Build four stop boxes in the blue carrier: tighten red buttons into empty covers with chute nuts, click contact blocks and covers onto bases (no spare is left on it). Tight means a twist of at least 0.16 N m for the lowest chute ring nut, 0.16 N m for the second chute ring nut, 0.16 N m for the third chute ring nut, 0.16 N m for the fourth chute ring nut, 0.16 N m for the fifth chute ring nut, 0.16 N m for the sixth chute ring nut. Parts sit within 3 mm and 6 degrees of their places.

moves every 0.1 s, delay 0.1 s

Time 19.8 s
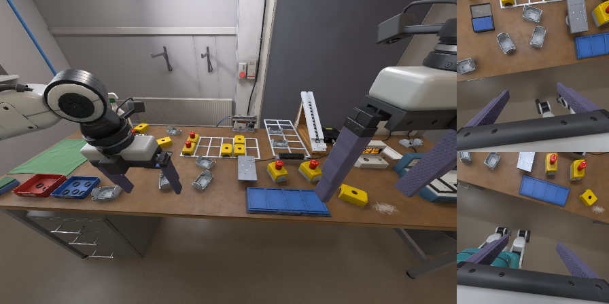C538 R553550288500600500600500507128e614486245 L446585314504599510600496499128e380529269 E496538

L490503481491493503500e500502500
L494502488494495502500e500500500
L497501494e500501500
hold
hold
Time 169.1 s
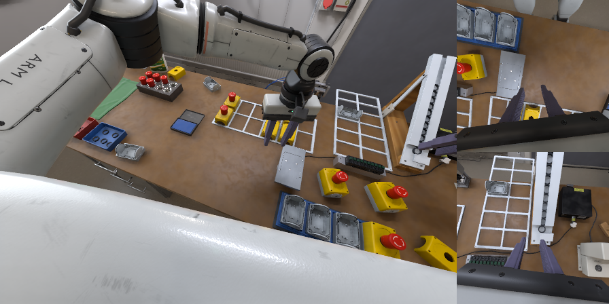C557 R671607323515591538592502460037e632546228 L537604326500600500400500504045e465519313 E513557

R513517510
R504512507
R500504502500500499500
hold
R500500500
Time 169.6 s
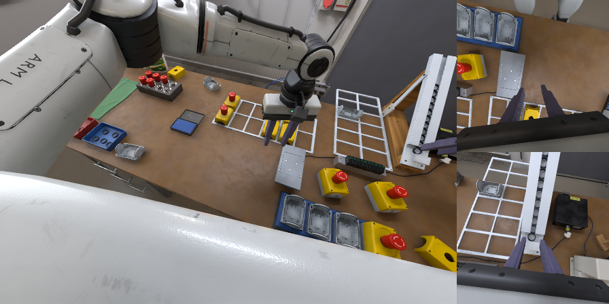C557 R677611326517590541593499464037e631548231 L537603326500600500400500504045e465519313 E513557

hold
R499501501
R499506504501500500500
R500512508
R502517510501500500500
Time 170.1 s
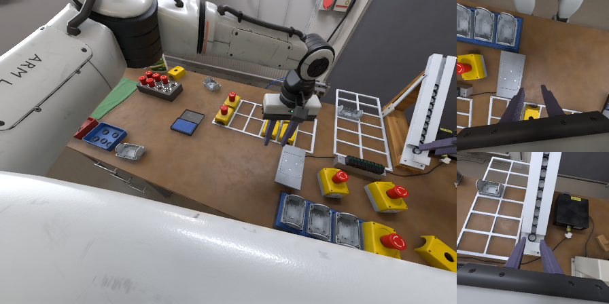C557 R677614328517589542593500464037e631549233 L537603326500600500400500504045e465519313 E513557

R503519509
R503516507
R502511505
R501505503
hold
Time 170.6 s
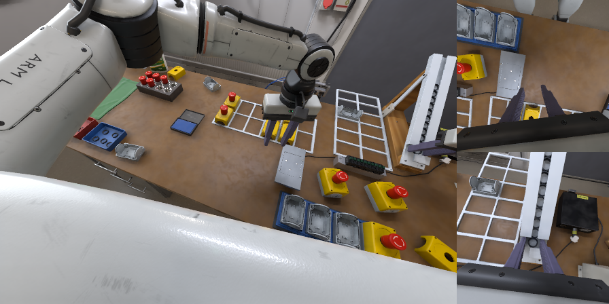C557 R678621331517589542593500464037e628553238 L537603326500600500400500504045e465519313 E513557

hold
R500500500500500500478
hold
hold
hold
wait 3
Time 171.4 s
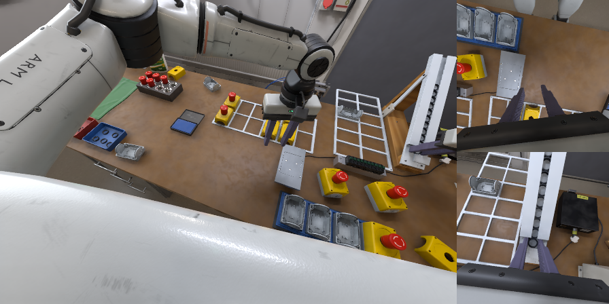C557 R678621331517589542593500464025e628553238 L537603326500600500400500504045e465519313 E513557

hold
hold
hold
R501500500
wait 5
R499493497
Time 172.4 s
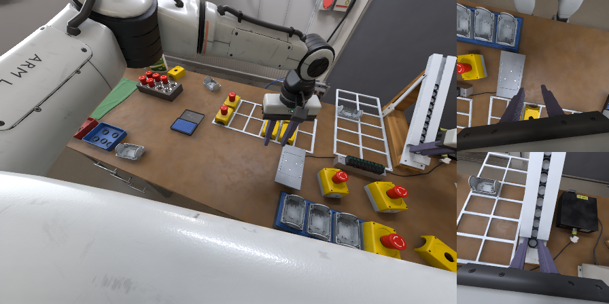C557 R678621331517589542593500464025e628553239 L537603326500600500400500504045e465519313 E513557

R497486493
R497484492
R497487494
R498493497500500501500
R500498499
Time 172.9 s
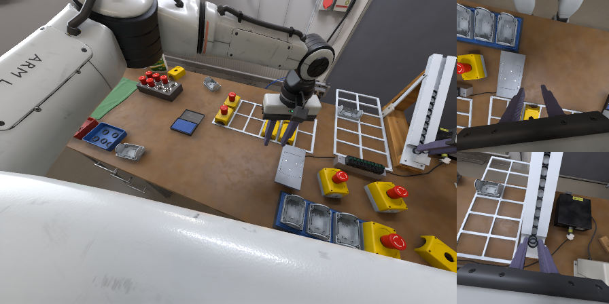C557 R677615328517589542593500463025e631550233 L537603326500600500400500504045e465519313 E513557

hold
hold
B500500499
B500500491
B500500477
R501500498 L501500499 B500500461
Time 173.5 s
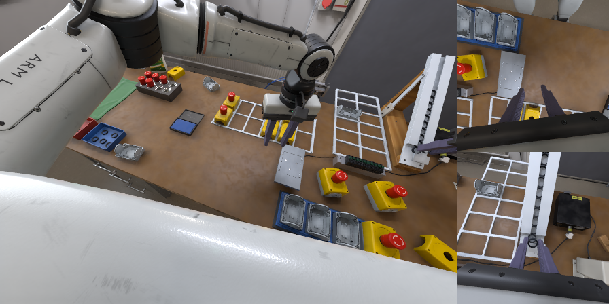C557 R677615328517589542593500463025e631550231 L537603326500600500400500504045e466519313 E513557

B500500448
R501500498 L501500499 B500500439
L501500500 B500500434
B500500433
B500500437
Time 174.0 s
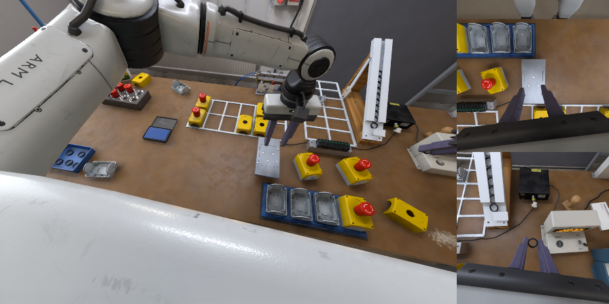C557 R677615327516589542593500463025e631550229 L537603326500600500400500504045e468519313 E513557

B500500445
B500500457
R500500501 B500500471
L499500500 B500500487
R498500502 L498500501
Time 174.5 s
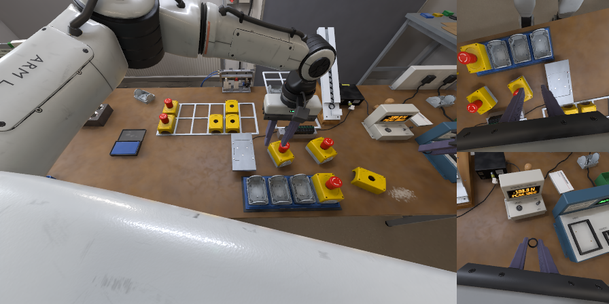C557 R677615327516589543593501463025e631550233 L537603326500600500400500504045e465519313 E512557

R498500502
hold
hold
R494494516503494494500 L489503510500491499540
R487487534506488488500 L477506522500480498540
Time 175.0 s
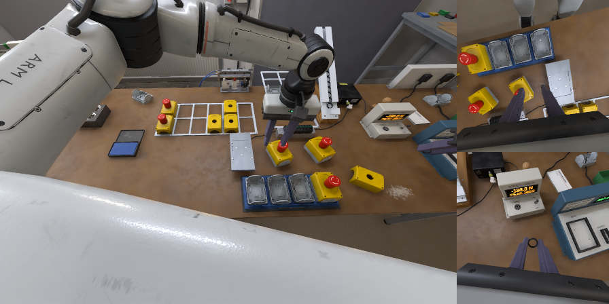C557 R677615329517589543593499464025e630550233 L536604326500600500400500502045e463519314 E513557

R481483545507484484500 L469508530499474497540
R480480549509482482500 L465508533499470496540e466500508
R479478550509481481500 L463508534499469496540e465499506
R477476549509482480500 L463508533498469496500
R475475548509482478500 L462509533497469497500
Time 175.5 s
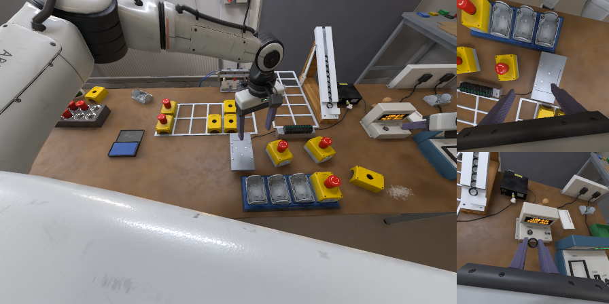C557 R666604354526573563595471494025e628552241 L518608344507600500414506450108e444520318 E513557

R474474546509483476500 L461509533497469497500
R472471543509484475500 L461508532497469497500e470504499
R470469540508486474500 L461508531497469496500e474503499
R468467536508487472500 L461507531496469496500
R465466533508488471500 L460508529495469497500
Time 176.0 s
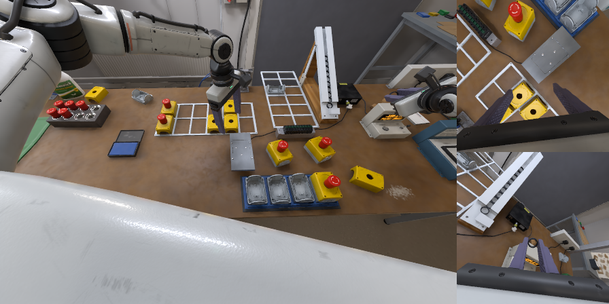C557 R650588378533547582570429513025e623555249 L496613361515599500459506409108e428524317 E513557

R464465530507490470500 L461509528495470497500
R462463526507492468500 L466511525496474497500
R461463521508493467500 L480516516498483498500e495510500
R460463517508495467500 L494520507499493499500e502509500
R459463512508498467500 L500513502500498500500
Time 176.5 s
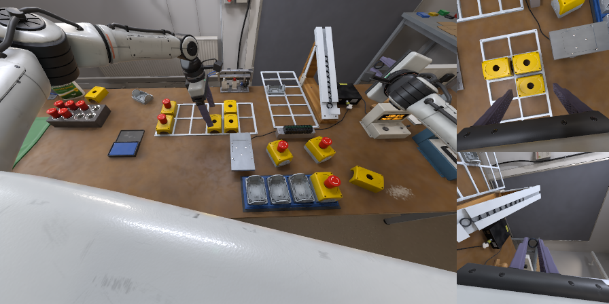C557 R629568393536514592514401509025e616560257 L480620373520598500503499400108e423531317 E513557

R457464507507500466500e487505514
R455463502507502466500 L500500500
R454464497508503467500
R453466493508505467500
R453468489508508467500
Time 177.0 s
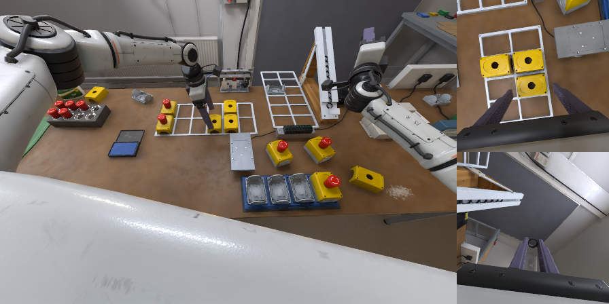C557 R604548394536477591452412497025e609563265 L479622374520598500504500400108e423531317 E513557

R453469484508510469500
R452472479508512470500e486500513
R453475476508513471500
R453477473508514472500
R454480470509516474500
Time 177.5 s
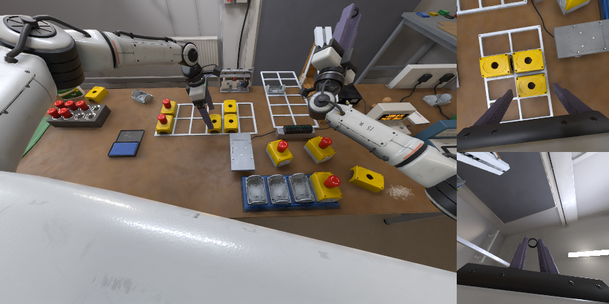C557 R577532383531444577411455503025e600564272 L479622374520598500504500400108e423531317 E513557

R455482467509517475500
R456485465509518477500
R457488462510518478500e484502509
R457491461510519480500e484502508
R458492460510520481500e483504508
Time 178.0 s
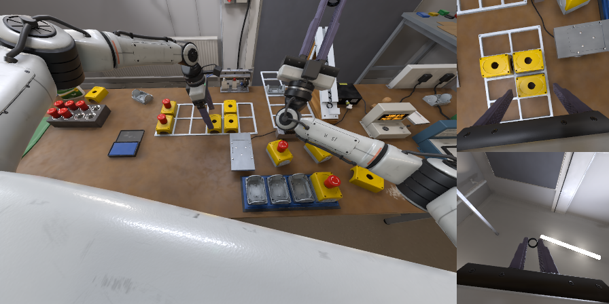C557 R552524363522420556405495531025e591566276 L479622374520598500504500400108e423531317 E513557

R459495458510520483500e483505506
R460497457510520484500e484505505
R462500456511521486500e483505505
R463502455512521487500e483508503
R463504455511521488500e483516497
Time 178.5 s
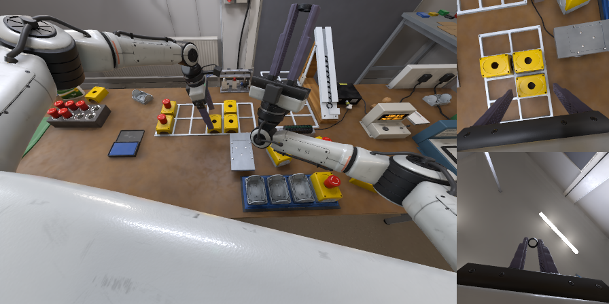C557 R530522339514406532426511566025e582570279 L479622374520598500504500400108e423531317 E513557

R464506454511522489500
R465506453512522490500e484516495
R465507455512521491500e485518492
R470507461510518492500e488513494
R477506470508514494500e493506498
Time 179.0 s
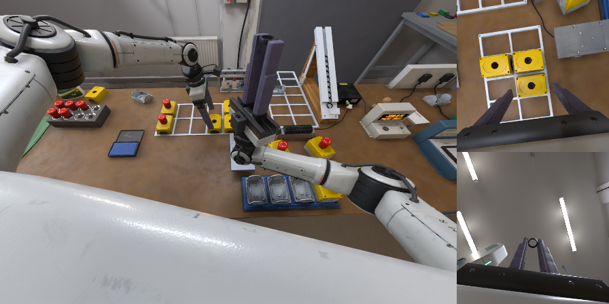C557 R510525313504400507460505592025e574579276 L479622374520598500504500400108e423531317 E513557

R487504484505508496500
R496502496
hold
hold
hold
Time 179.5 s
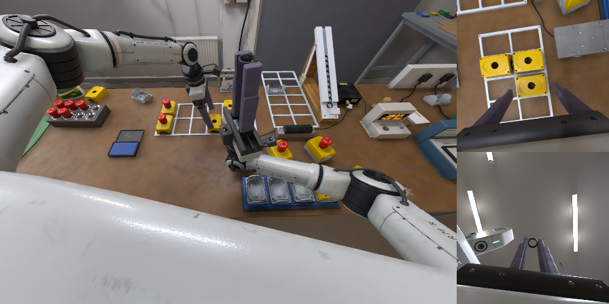C557 R506526307500400501470501595025e573579276 L479622374520598500504500400108e423531317 E513557

hold
hold
R499500501
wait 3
L503506502
L506513503
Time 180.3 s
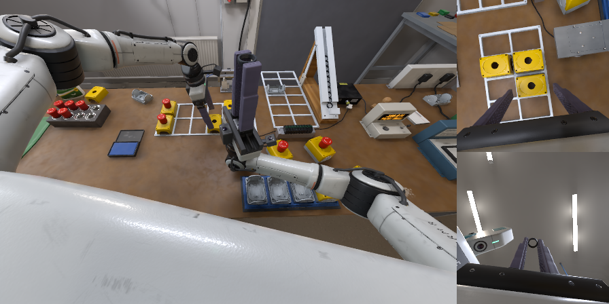C557 R505526307500400501470501595025e573579276 L480622374520598500504500400108e424532317 E513557

L506517502500501500500
L505518501
L504516501501500500500
L502511501
L501506500
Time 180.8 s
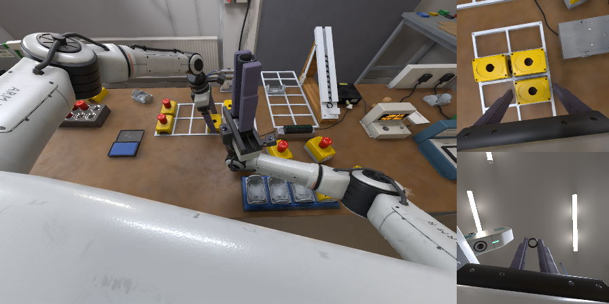C557 R505526307500400501470501595025e573579276 L482631375520598501503500400108e428537318 E513557

hold
hold
L500499500500500500473
hold
L500500500
hold
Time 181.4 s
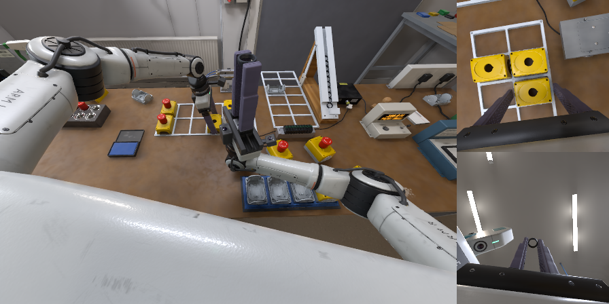C557 R505526307500400501470501595025e573579276 L483632375520598501503500400100e428538318 E513557

hold
hold
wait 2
L500489500
L500478500e496483500
L500472500
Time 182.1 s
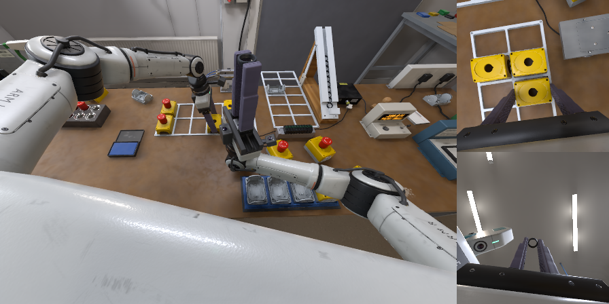C557 R505526307500400501470501595025e573579276 L483628375520598501503500400089e427534318 E513557

L500473498
R500500500 L499472494
L499468489499499500500
L499460481
L499454474500499500500e478467490
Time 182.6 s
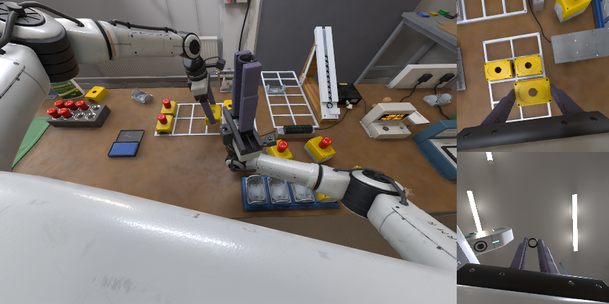C557 R505527307500400501470501595025e573579276 L482612371520598501504500400089e420523316 E513557

L499451472500498500500e479464487
L498451471
L498451471498498500500
L498450471
L499450471499499501500e488474484
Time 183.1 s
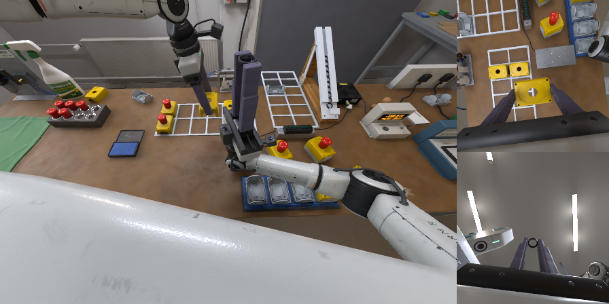C557 R505527307500400501470501595025e573579276 L481584356520598502508501400089e408507308 E513557

L499450471499498501500e491474484
L499451471e490478484
L498451471499499500500e491480484
L498450471499498500500e494480484
L499450471499498500500e496481484
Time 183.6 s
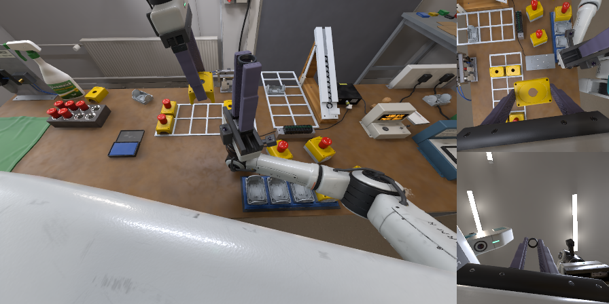C557 R505527307500400501470501595025e573579276 L481557340520598503511501401089e403494298 E513557

L499450471499498500500e498481484
L499450471e500481485
L499450471499499500500e502481485
L499450471499498500500e504480485
L500450472499498500500e505480484
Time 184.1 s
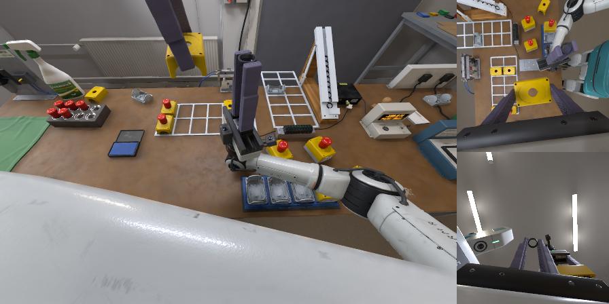C557 R505526307500400501470501595025e573579276 L480529323520598503514500401089e402484289 E513557

L503454472e509481486
L518469475500499500500e517482491
L535487479500499500500e526483497
L544502484e531487502
L545509488e531491505
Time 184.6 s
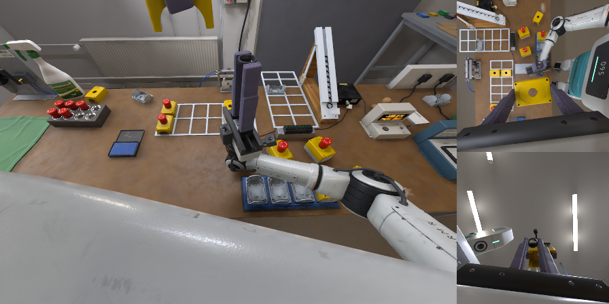C557 R505527307500400501470501595025e573579276 L490512310519598503517500401089e414474285 E513557

L539511491e527493505
L531510493e522495504
L518506497
hold
hold
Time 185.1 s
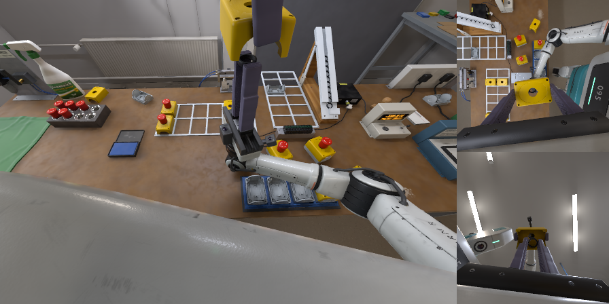C557 R505527307500400501470501595025e572579276 L506517306519598503517500401089e423472287 E513557

L499500500
hold
hold
L498509501
L497519502499500500500
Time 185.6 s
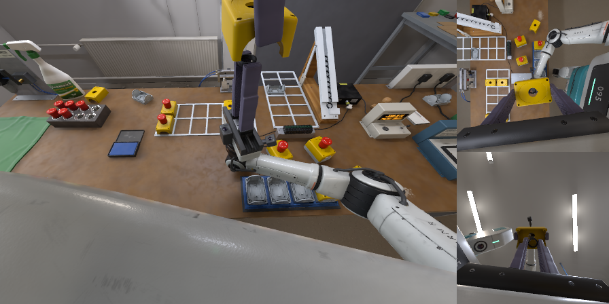C557 R505527307500400501470501595025e573579276 L506518306520598503517500401089e422472287 E513557

L498521502
L500519501
L500518500e496502501
L500516500500500500514
L500509499
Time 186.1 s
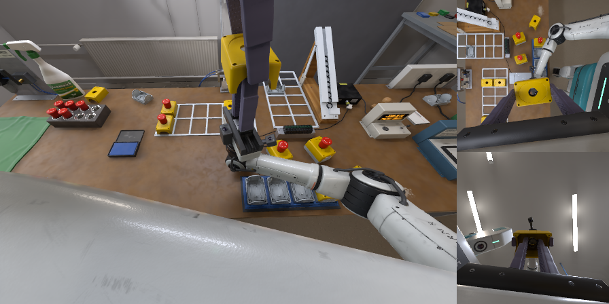C557 R505527307500400501470501595025e573579276 L506529307520598502517499401089e420475290 E513557

L500503500
L500500500
hold
hold
L499489500
L499477500
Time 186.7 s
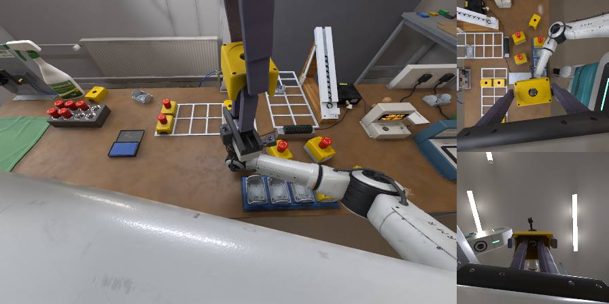C557 R505527307500400501470501595025e573579275 L505528307520598502517499401103e420475290 E513557

L499473499
L498475500
L496476502500499500500e504493492
L492478505500498501500
L483486513501494502500
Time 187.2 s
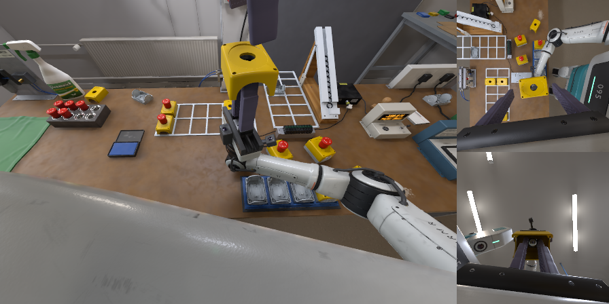C557 R505527307500400501470501595025e573579276 L503514308519598502518499402103e422472286 E513557

L474496522501491503500
L465507530501487504500e483505499
L460514535502485504460e479507499
L457517535502485504460e478509500
L457518535502484504460e480509500
